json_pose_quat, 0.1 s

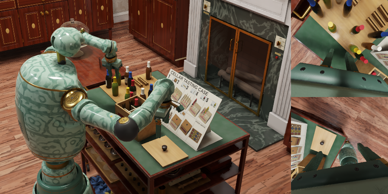R 420 -382 1040, 0 0 -100, -72 -70 0, 110. L 450 281 982, 16 14 -98, 60 -80 -1, 36. Base. Camera -286 -1653 2072, 38 77 -51, 90 -44 0
{"right": {"position": [0.420, -0.382, 1.040], "rotation": [0.001, -0.921, 0.390, 0.002], "gripper": 0.110}, "left": {"position": [0.450, 0.281, 0.982], "rotation": [0.040, -0.944, -0.313, -0.096], "gripper": 0.036}, "base": [0.000, 0.000, 0.000]}

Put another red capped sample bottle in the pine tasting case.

{"left": {"position": [0.493, 0.285, 0.981], "rotation": [0.022, -0.968, -0.234, -0.084]}}
